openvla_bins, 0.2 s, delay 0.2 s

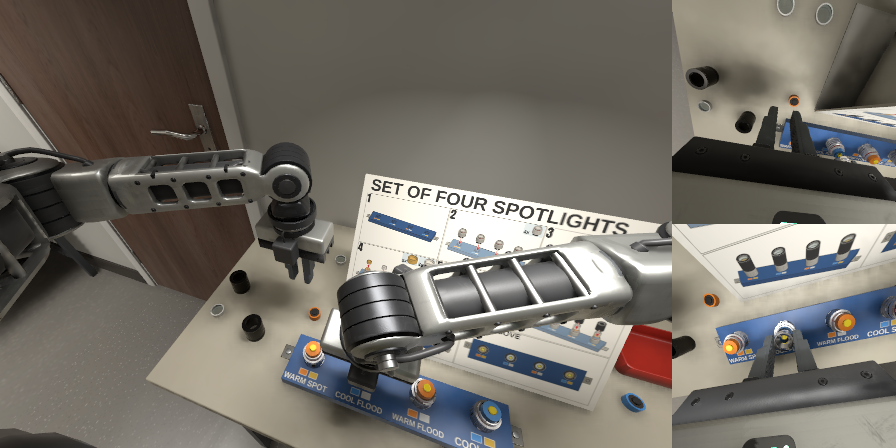R 48 202 401, 6 60 80, 94 22 -24, 25. L -63 89 488, 0 75 67, 95 21 -24, 19. Base. Camera 506, 0 -74 -67

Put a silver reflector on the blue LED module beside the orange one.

128 129 129 128 128 128 45 128 128 128 128 128 128 43 128 128 128
